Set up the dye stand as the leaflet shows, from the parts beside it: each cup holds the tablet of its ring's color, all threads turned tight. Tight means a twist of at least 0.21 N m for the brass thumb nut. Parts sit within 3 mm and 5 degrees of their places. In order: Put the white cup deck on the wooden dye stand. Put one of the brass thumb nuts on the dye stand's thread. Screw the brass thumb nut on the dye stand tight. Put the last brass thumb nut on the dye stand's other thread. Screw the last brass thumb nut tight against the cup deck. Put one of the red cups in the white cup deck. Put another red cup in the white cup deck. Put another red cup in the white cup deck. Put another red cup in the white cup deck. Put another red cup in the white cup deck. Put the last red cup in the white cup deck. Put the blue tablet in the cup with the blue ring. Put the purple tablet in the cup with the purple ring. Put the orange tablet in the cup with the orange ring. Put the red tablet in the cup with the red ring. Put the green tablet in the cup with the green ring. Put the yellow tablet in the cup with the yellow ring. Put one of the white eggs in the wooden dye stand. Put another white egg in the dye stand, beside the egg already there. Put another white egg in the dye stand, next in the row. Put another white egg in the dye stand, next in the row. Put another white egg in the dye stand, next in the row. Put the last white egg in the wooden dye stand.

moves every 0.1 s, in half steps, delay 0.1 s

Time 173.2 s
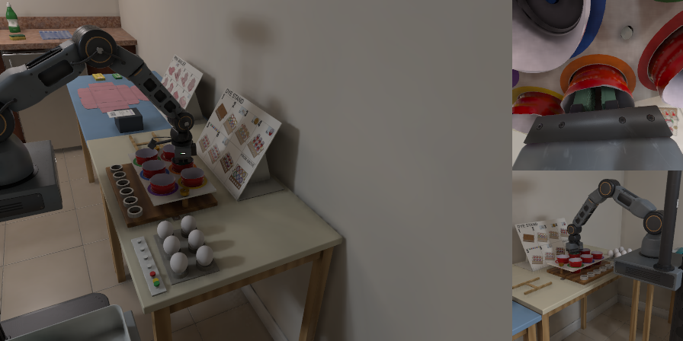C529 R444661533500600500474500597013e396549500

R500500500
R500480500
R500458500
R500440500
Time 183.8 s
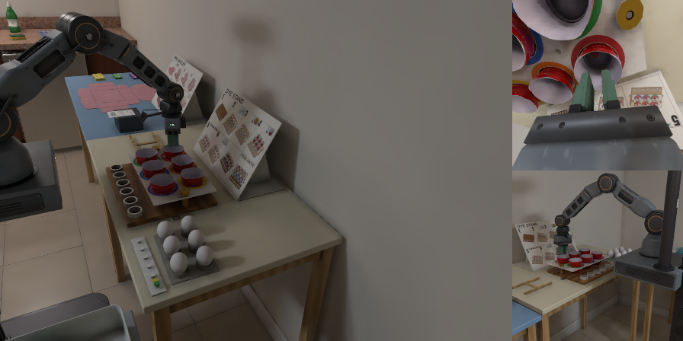C529 R431643554500600500474500597016e384541507

R502498498500500498540
R505494493496494499540
R507488484491488498540
R515484472487484495540
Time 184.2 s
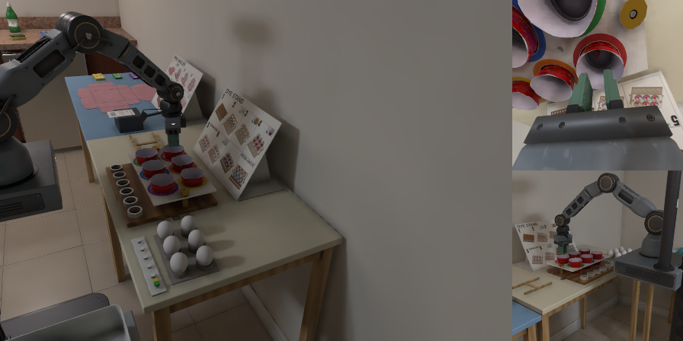C529 R432642553502600497470504595030e384541506

R521482463482480494540
R522486459480478494540
R522490461482478492540
R516496470486482493537
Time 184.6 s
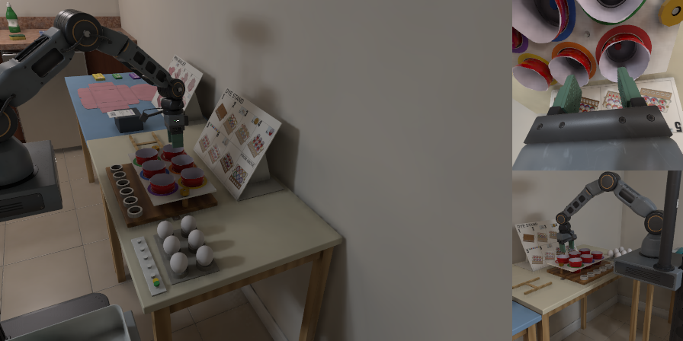C529 R437639544508598484456518588066e384539505

R512500479491488494500
R506502489495494497500
hold
hold
